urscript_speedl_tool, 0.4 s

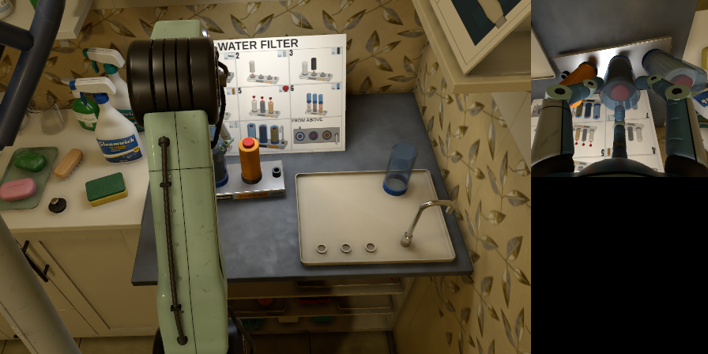R -161 751 730, 0 100 0, -82 0 57, 53, tips 0 -34 146, 31 17 146, -30 18 146. Base. Camera 910, -3 77 64, 100 4 0

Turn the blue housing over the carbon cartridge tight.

speedl(in_tool([0.001, 0.001, 0.001, 0.01, 0.00, 2.09]), a=5)
rq_move(187)
set_thumb([0.000, 0.000, 0.000])
set_index([-0.002, 0.002, 0.001])
set_middle([0.000, -0.003, 0.000])
set_base([0.000, 0.000, 0.000])
